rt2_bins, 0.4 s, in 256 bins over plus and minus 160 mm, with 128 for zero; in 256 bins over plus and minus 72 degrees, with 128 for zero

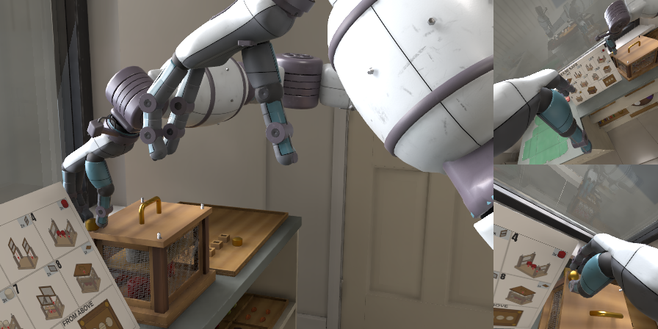R 837 225 193, -3 -1 -100, 96 -27 -3, 25, tips 20 36 153, 34 79 155, 9 82 154. L 459 546 411, 0 1 -100, -100 2 0, 119, tips 21 14 152, 30 -130 154, 6 -130 154. Base. Camera 230 1171 543, 30 -93 -23, -95 -31 0

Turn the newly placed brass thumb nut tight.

0 128 128 126 128 128 168 222 129 130 128 128 123 128 128 124 128 128 128 128 128 128 128 0 128 128 128 128 128 128 128 128 128 128 128 128
